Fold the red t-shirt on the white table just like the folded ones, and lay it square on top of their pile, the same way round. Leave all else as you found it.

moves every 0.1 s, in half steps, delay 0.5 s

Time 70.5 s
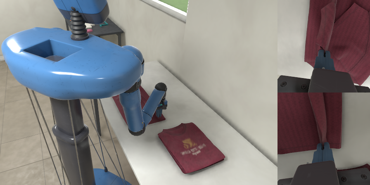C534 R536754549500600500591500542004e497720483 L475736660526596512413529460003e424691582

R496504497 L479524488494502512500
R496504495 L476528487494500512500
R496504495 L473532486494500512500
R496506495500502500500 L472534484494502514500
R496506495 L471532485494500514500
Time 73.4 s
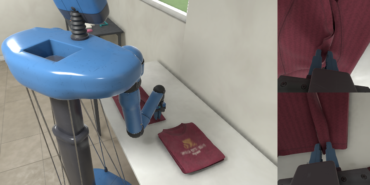C534 R533757546500600500591500541014e495721480 L459755652501600500409501459014e423693580

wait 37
R499500498500500500512 L497500499500500500512
R496500497 L494500496
R491502495500500500518 L492502493500500500518
R488502494 L491502491
R488502494 L491500491
R488502494 L490502489
R486502494 L489502486
R486500494 L487500482
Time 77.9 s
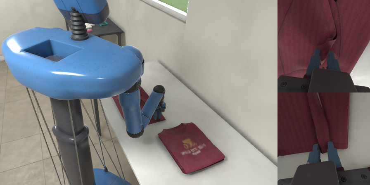C534 R532757546500600500591500541028e495721479 L458755652501600500409501459028e423693580

R483498493 L486500480
R482500491 L484500481
R483500493 L483500479
R484498494 L484500481
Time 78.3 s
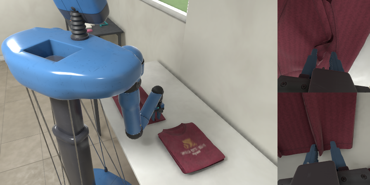C534 R530758545500600500591500541032e493721477 L456755649501600500409501459032e421696578

R483500493 L484500481
R484500490 L484500481
R485498492 L487498482
R484498494 L487496482
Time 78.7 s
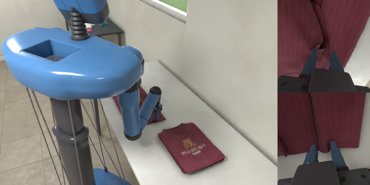C534 R526758543500600500591500541032e492722475 L453755645501600500409501459032e419701573

R486496494 L488492484
R491492495 L490486485
R495488498 L494476487
R497488499 L494468487
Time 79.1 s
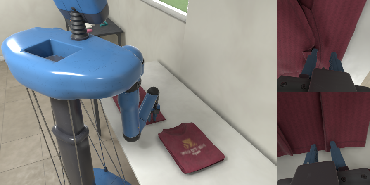C534 R523758542500600500591500541032e490722472 L450755641501600500409501459032e416705569

R500490500 L496472491
L497486495
hold
hold
